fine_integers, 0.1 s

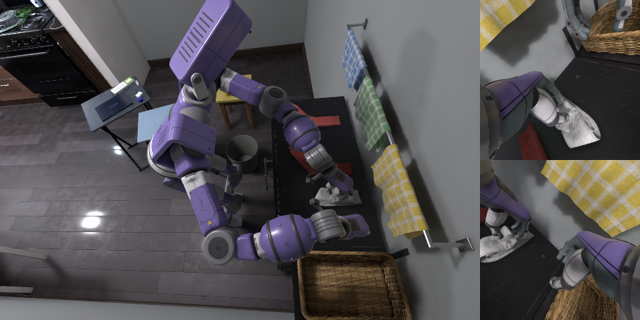R 568 -391 934, 1 0 -100, 97 24 1, 42, tips 15 18 124, 21 75 125, 4 75 125, -13 76 121. L 578 -234 867, 0 0 -100, -91 41 0, 25, tips 15 -27 125, 21 -67 126, 4 -67 125, -13 -66 122. Base. Camera 338 -596 1750, -14 52 -84, 99 3 -15
56842,-39080,93407,19301,24687,69,4204,1505,1830,12411,2118,7539,12532,404,7528,12515,-1271,7582,12148,57769,-23444,86664,17031,-26338,-16,2524,1533,-2695,12476,2097,-6717,12589,402,-6720,12542,-1261,-6628,12196,0,0,0

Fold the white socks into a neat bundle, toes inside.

56847,-39089,93412,19302,24684,70,4155,1516,1831,12412,2115,7545,12529,408,7531,12507,-1267,7582,12134,57766,-23450,86636,17032,-26336,-27,2787,1539,-2556,12489,2095,-6772,12603,404,-6770,12543,-1262,-6913,12199,-4,-11,0
